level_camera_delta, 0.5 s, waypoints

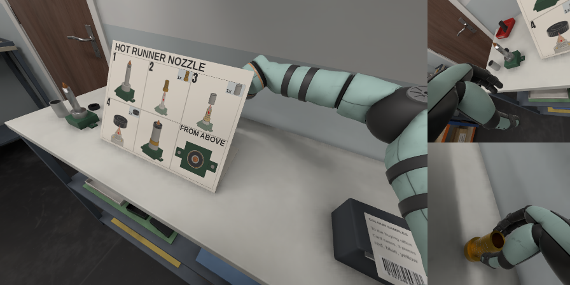R 90 314 526, 0 100 0, -26 0 97, 36, tips 13 15 104, 18 63 105, 3 64 105. L -426 170 222, 0 100 0, 23 0 -97, 51, tips 13 -7 105, 18 -71 106, 3 -71 105. Base. Head -14 24. Camera 373, 5 66 75, 100 -8 0

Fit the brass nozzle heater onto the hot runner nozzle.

R500498499500500500503t500498500i500503500m500501500 L500500500500500500499t500500500i500500500m500500500 B500500500 E500500
